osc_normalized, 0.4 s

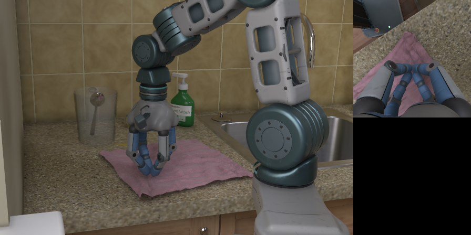R 291 -366 952, 1 -1 -100, 53 -85 1, 7, tips 0 -13 157, 13 0 157, 0 13 157, -13 0 157. Camera 263 616 1355, -2 -96 -28, -100 2 3

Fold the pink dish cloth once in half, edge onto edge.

[-0.166, 0.111, 0.001, 0.000, 0.000, 0.000, 0.92, 0.000, 0.000, 0.000, 0.000, 0.000, 0.000, 0.000, 0.000, 0.000, 0.000, 0.000, 0.000]
